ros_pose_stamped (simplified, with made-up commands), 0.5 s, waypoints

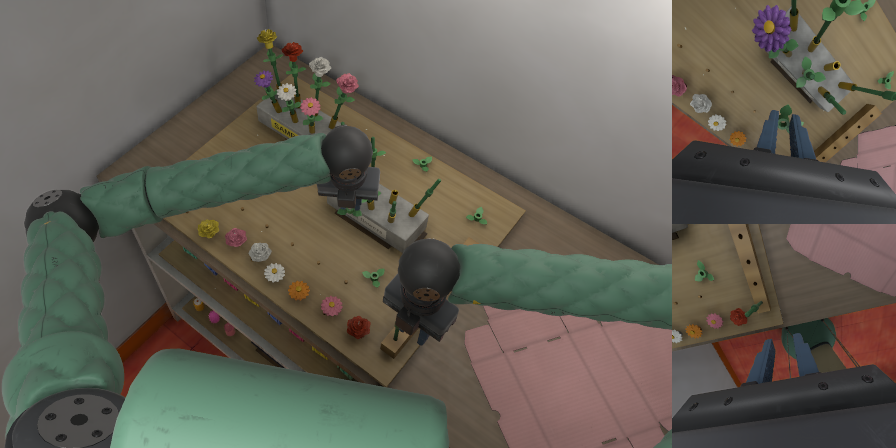R 487 -44 1015, 0 0 -100, -36 -93 0, 27. L 728 142 990, 21 1 -98, 18 -98 3, 17. Base. Camera 6 -60 2017, 54 17 -83, 31 -95 0
right_pose: {position: {x: 0.4873, y: -0.0441, z: 1.0148}, orientation: {x: -0.983, y: 0.184, z: -0.002, w: 0.001}}
right_gripper: {position: 0.0271}
left_pose: {position: {x: 0.7276, y: 0.1423, z: 0.9902}, orientation: {x: 0.990, y: 0.094, z: 0.108, w: 0.003}}
left_gripper: {position: 0.0167}
base: {forward: 0.0000, left: 0.0000, turn_left: 0.000}

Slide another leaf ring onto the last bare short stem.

right_pose: {position: {x: 0.4877, y: -0.0453, z: 1.0147}, orientation: {x: -0.983, y: 0.184, z: -0.001, w: 0.001}}
left_pose: {position: {x: 0.7681, y: 0.0683, z: 1.0125}, orientation: {x: 0.934, y: 0.327, z: 0.144, w: 0.004}}
left_gripper: {position: 0.0156}
